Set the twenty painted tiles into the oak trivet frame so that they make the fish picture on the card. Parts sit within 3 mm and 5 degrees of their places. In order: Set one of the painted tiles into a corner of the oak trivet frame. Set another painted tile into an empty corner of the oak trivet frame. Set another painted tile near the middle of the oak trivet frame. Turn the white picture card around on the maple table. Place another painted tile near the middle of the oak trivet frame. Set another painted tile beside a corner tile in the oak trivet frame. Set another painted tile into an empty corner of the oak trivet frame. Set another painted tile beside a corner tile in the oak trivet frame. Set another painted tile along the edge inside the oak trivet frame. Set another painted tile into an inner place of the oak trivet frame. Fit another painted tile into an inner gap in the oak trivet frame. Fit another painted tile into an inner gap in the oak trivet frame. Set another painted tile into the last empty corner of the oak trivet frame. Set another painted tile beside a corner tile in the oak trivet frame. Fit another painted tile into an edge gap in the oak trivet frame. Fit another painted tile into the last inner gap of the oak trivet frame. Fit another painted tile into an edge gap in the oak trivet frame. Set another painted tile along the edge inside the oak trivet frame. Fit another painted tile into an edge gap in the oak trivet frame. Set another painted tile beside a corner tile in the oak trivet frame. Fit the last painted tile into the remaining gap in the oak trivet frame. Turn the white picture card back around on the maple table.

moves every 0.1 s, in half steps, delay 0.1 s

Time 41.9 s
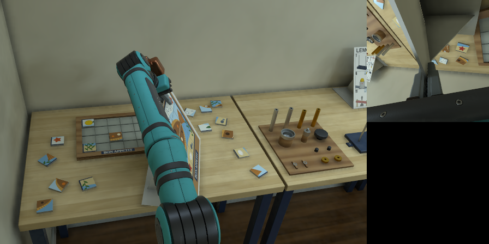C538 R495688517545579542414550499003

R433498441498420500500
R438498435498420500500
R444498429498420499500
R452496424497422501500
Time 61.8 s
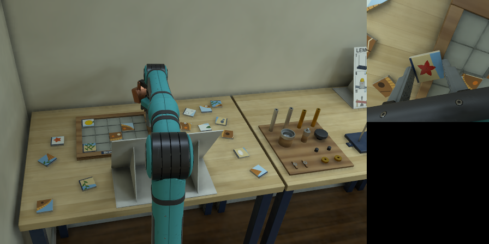C538 R481742555500600500425500434050

R428498453500588500500
R430496451500588500500
R430496452499588502500
R430498450500588502500
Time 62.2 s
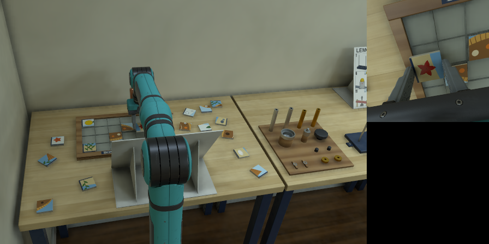C538 R468742547501600500402501482050

R428498452500588502500
R428496452500588500500
R430496452500588500500
R432498452500588500500
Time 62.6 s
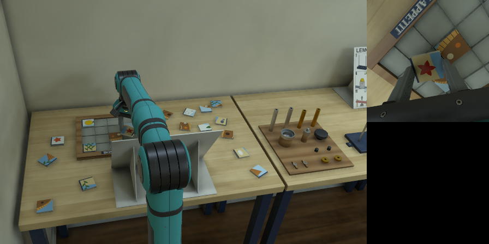C538 R456741539500600500406500534050

R430498453500588500500
R429498452498588501500
R433502453499586501500
R441514459499578502500
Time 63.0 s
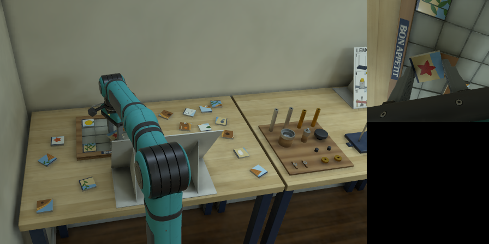C538 R443742531501600500436500577050

R453524466499566502500
R469526476499544502500
R485522488500524500500
R495512495500510500500
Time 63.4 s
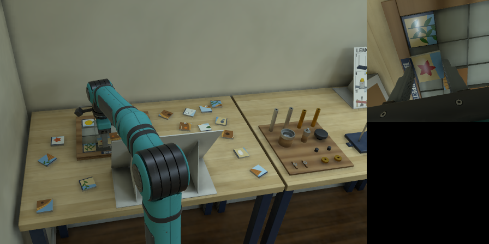C538 R434745525500600500472500596050

hold
hold
hold
hold
hold
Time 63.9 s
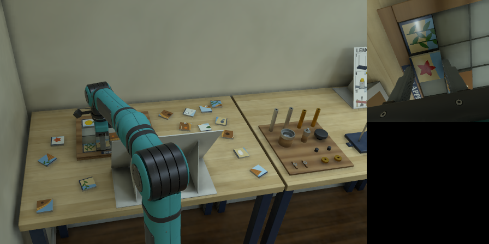C538 R433747524500600500477500597050

R502496499
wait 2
R505502497
R505506497
R505508497
R502508499
R502506499
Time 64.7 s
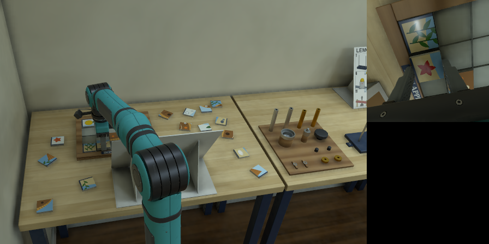C538 R434748524500600500477500597050

R500504498502500500511
hold
hold
hold
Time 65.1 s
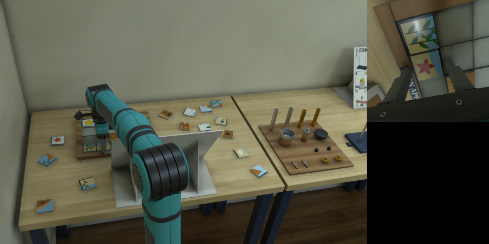C538 R434749524500600500477500597061

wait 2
R502490499
R500480498500500500504
R494464499
R481456502500498500500
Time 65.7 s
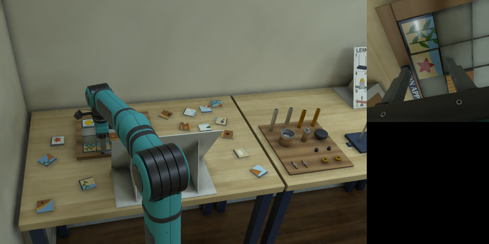C538 R434748524500600500477500597065

R451460509500496500500
R417472513500492500500
R384486520500490500500
R362494522499490502500
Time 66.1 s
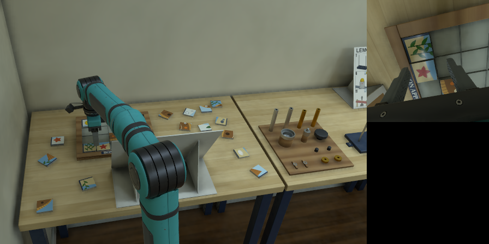C538 R424742526500600500474500597065

R350498522499490502500
R351502523499490502500
R368512520499490502500
R396522516499490502500
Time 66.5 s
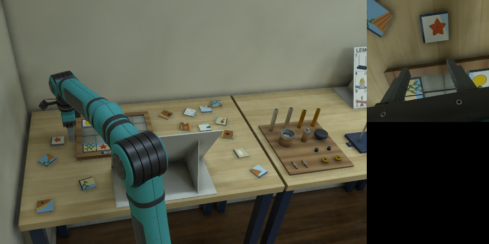C538 R399742530501600500468500595065

R433524511
R464518504
R487510500
R498502499
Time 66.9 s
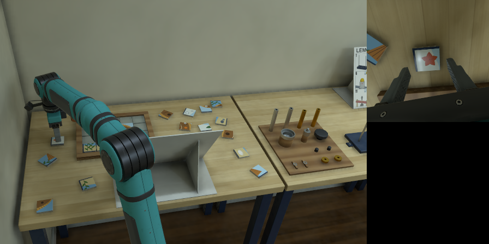C538 R387746532500600500464500593065

hold
hold
hold
R501504496500508500500
R501510496500518500500
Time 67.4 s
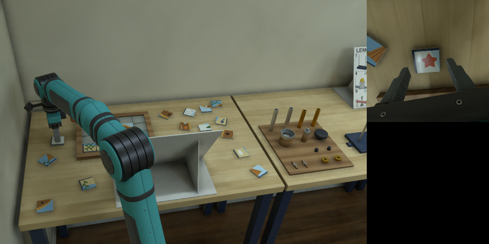C538 R387746532500600500465500594065

R501518496500522500500
R501520496500520500500
R501520496500514500500
R501518496
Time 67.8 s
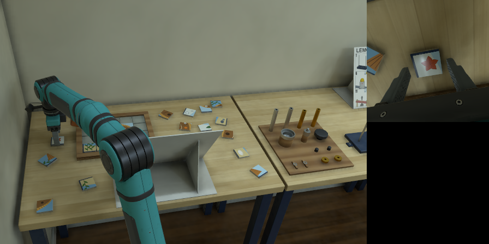C538 R386750532500600500476500597065

R500514498502504500500
R500508498
R502502498
R502498498500500500500
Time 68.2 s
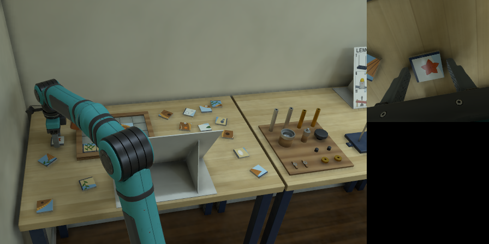C538 R386753532500600500479500598065

hold
R502498498500500500460
R502498498500500500460
R502496498500500500460
R500496498500500500490
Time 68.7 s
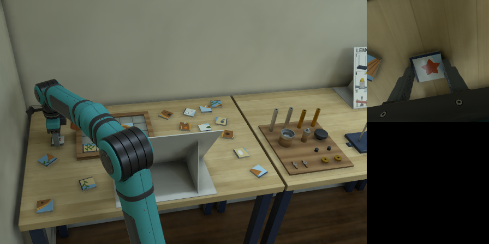C538 R386753532500600500479500598050

R500496498500500500490
R500496498500500500490
R502496498
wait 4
R502490498
R502480498
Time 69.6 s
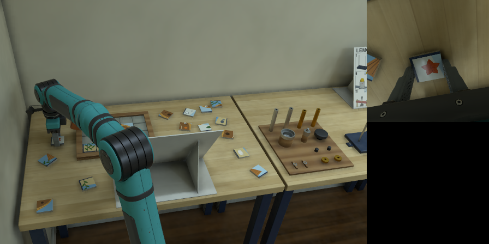C538 R386753532500600500479500598050

R506458499500494500500
R512442503500486500500
R528440513500466500500
R544452522500446500500
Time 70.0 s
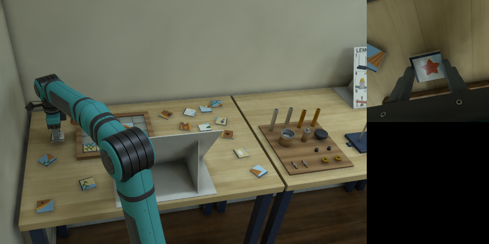C538 R387746532500600500474500596050

R561472532500428500500
R572486536500418500500
R577494538502414501500
R579496538502412501500
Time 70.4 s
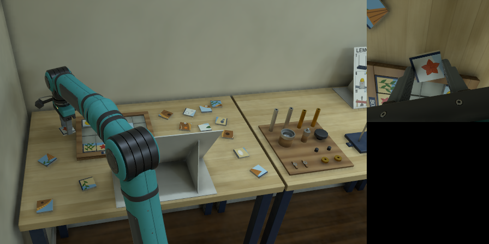C538 R398742538500600499436501577050

R579496539501412501500
R578496540502410499500
R580498540502410499500
R580498539502410499500
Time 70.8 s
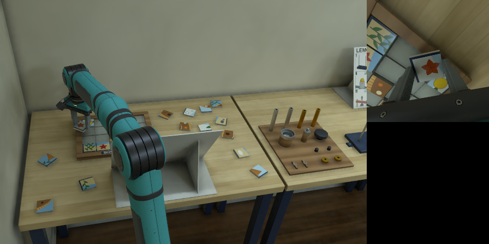C538 R411742545500600500406500533050

R582498540500412500500
R580496540500412500500
R580496540500412500500
R579496541500410500500
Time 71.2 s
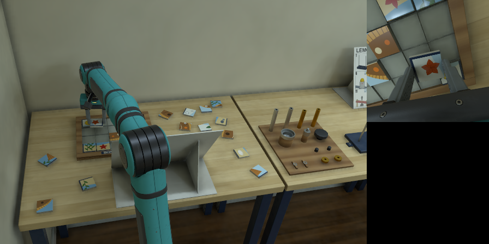C538 R424742552500600500402500480050

R578496540500410500500
R579498540501410498500
R579496540503412499500
R579496539503412500500
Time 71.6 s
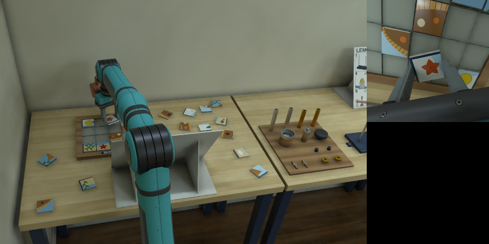C538 R438742559500600500426500433050

R580496540500412500500
R581498540500410500500
R580498538500410500500
R578502537500412500500
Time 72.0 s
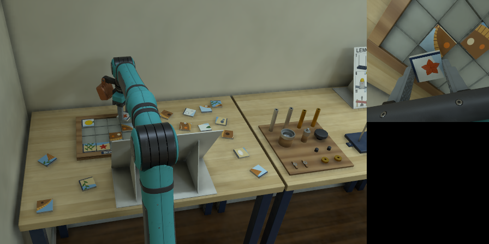C538 R451742566500600500471500404050

R567512534500422500500
R555524529500434498500
R536526517500456498500
R519520508500474498500
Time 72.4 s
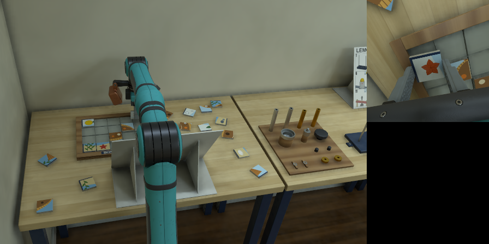C538 R463745572500600500516500401050

R508510501
hold
hold
hold
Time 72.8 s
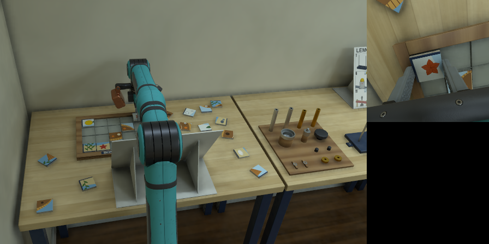C538 R464747573500600500523500403050

R499502498
R499506498502498500500
R499510498
R500510498
R500506498
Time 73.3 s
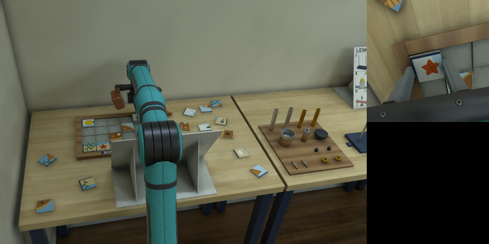C538 R464748573500600500524500403050

R500504498500500502511
hold
hold
hold
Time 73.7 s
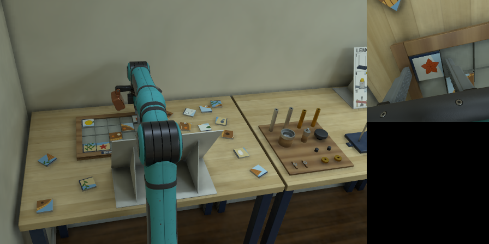C538 R464749573500600500524500403061

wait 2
R500490498
R502480499500500500504
R509464498
R521454497
R553460495
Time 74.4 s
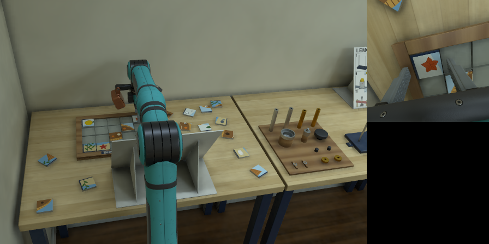C538 R464747573500600500524500403065

R587470491
R620486489500498500500
R642492486
R652498485
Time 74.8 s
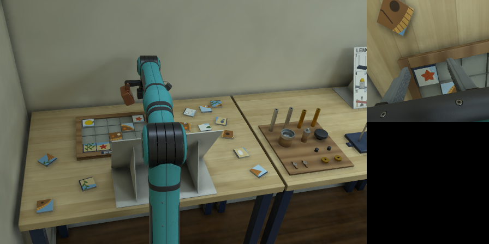C538 R476742572499600500524500403065

R655498484500498498500
R655496484
R655496485501498498500
R655500485
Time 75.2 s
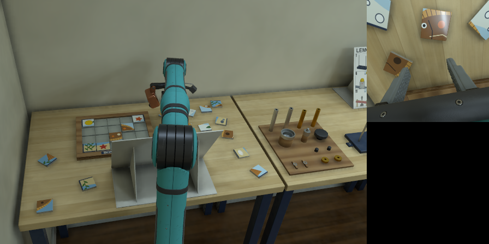C538 R503742570499600500526500403065

R651504485501498498500
R632514486
R607522488
R569526492
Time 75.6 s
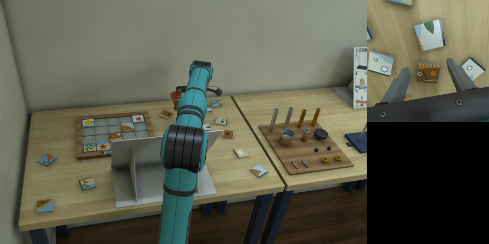C538 R529742567499600501527501404065

R537520496
R513510497
hold
hold
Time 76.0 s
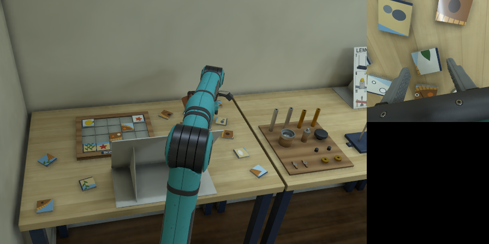C538 R538746567500600500527500404065

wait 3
R496498499
hold
R496498499
hold
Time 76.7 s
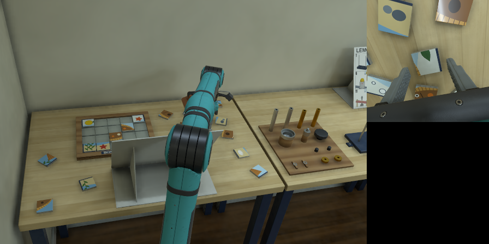C538 R538747567500600500527500404065

hold
R496510499500498500500
R496520499
R496528499
R499526498
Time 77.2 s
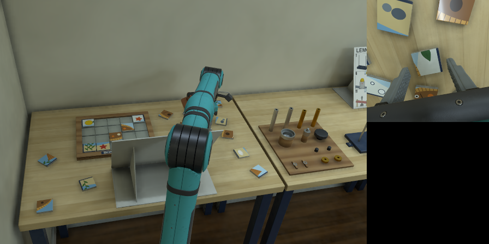C538 R537748567500600500527500404065

R499518498
R501510498
R499504498
hold
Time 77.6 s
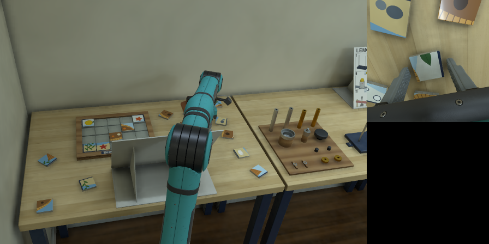C538 R537752567500600500528500404065

hold
R498498499500500500460
R498498499500500500460
R498498499500500500460
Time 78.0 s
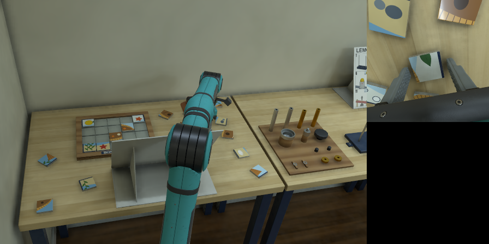C538 R537753567500600500528500404063

R499496498500500500490
R499496498500500500490
R501496498500500500490
hold
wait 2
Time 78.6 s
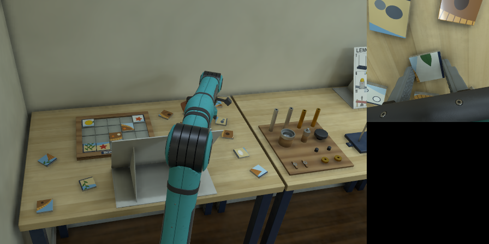C538 R537753567500600500528500404050

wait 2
R499490498
R497480497500502500500
R492458498500506500500
R484442499500514500500
R461440498500534500500
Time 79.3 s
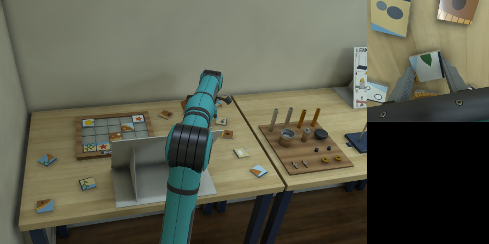C538 R537750567500600500526500404050

R437454497500554500500
R411472495500572500500
R396486495500582500500
R388494495500588500500
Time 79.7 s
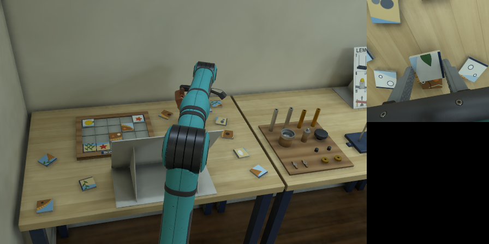C538 R528742567500600500499500400050

R386496495500590500500
R384496495501590502500
R387498495501590502500
R386498494501590502500
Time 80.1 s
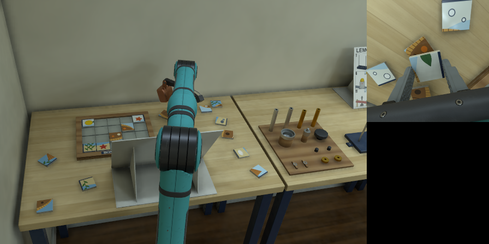C538 R509742566500600499448500414050

R385498495500590500500
R385496494500590500500
R386496495500590500500
R387496495502590501500
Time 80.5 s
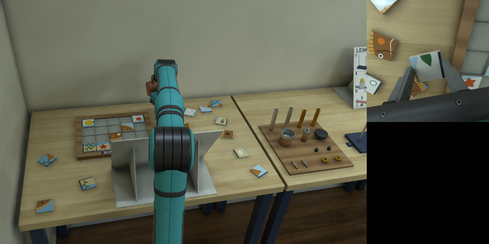C538 R489742566500600499411500454050

R387498495502590501500
R386498496502590500500
R386498495500590500500
R387496495500588502500
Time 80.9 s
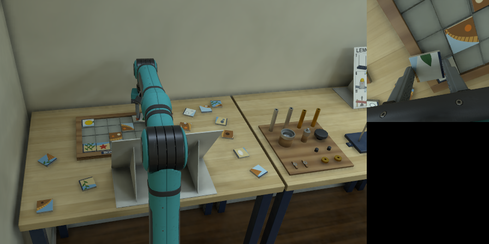C538 R469742565500600500400500506050

R387498494500588502500
R388498494501590502500
R388498495500590500500
R388498496500590500500
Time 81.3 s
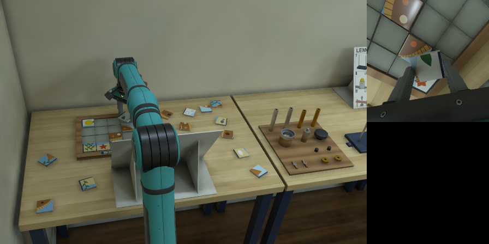C538 R449742564500600500417500556050

R391502496499588501500
R405514495500580503500
R425524495499568502500
R453526497500546500500
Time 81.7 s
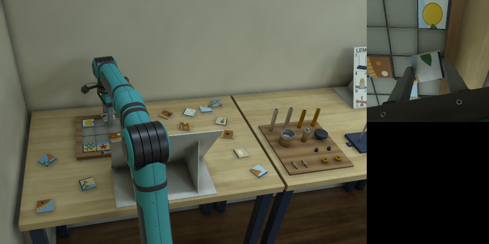C538 R430743564500600500457500590050

R475520499500526500500
R492510498
R499502498
hold
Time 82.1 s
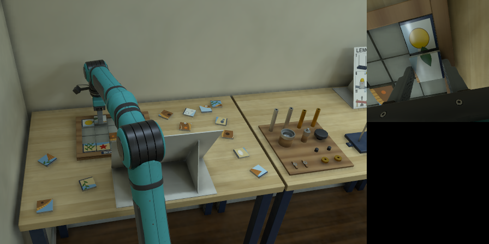C538 R424747564501600500477500597050

hold
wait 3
R505496497
R507496497
hold
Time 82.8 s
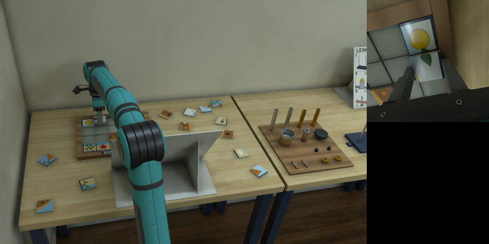C538 R424747564500600500477500597050

hold
hold
R502502499
R504506499
R504508499
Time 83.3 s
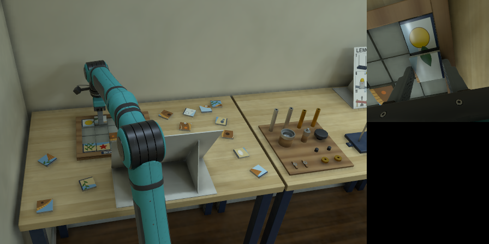C538 R424747564500600500477500597050

R502506499
R502504499
R502502499500500500511
R502500499
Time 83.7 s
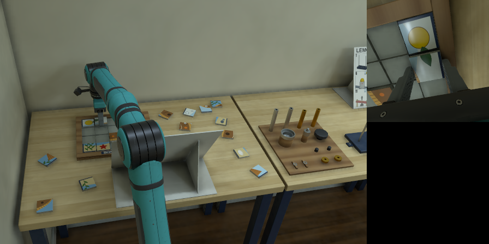C538 R424749564500600500477500597050

hold
hold
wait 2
R502490499
R501480496500500502504
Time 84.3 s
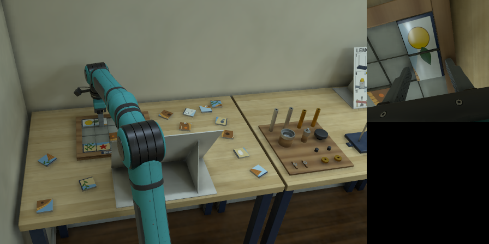C538 R424749564500600500477500597061

R498464491500502502500
R490454481500506500500
R473458457502516500500
R456472431502526500500
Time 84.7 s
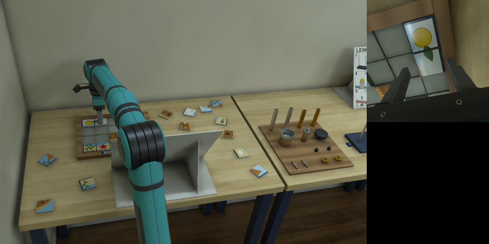C538 R423744562500600500479500598065

R438486402500536500500
R427492385500542500500
R420496376500544500500
R418496373500544502500
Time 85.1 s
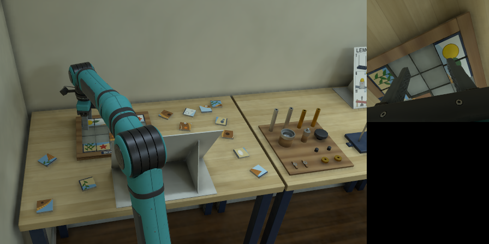C538 R412742546500600501500499600065

R417498373498544502500
R418498372498544502500
R417498372498544500500
R420500375498544500500
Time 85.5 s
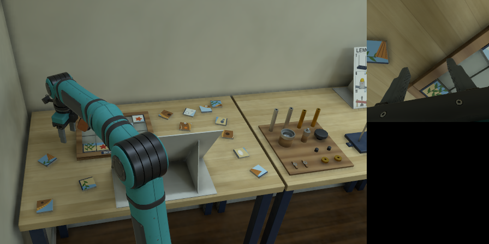C538 R398742524500600501527499596065

R430512392498540501500
R444522412498534501500
R465526444498522501500
R481520467498512501500
